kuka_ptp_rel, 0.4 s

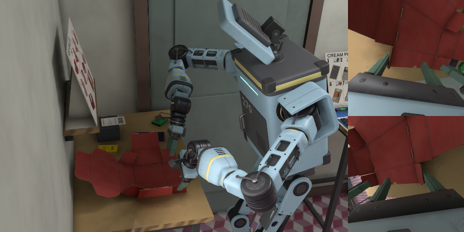R joints 99 45 -111 123 52 -49 100, 412 -110 67, 32 36 -88, -6 -92 -39, 85. L joints 77 41 -85 118 56 -61 80, 423 74 68, 27 -41 -87, -5 -91 41, 84. Torso joints 495. Base. Camera 753 1320 1089, -21 -84 -50, -97 24 0

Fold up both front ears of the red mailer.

R: PTP_REL {A1 -1.16, A2 -4.46, A3 -0.04, A4 -3.06, A5 0.16, A6 0.38, A7 1.68}
R: GRIP(45.0)
L: PTP_REL {A1 -0.04, A2 -4.25, A3 -1.23, A4 -3.01, A5 -0.14, A6 -0.21, A7 0.84}
L: GRIP(44.7)
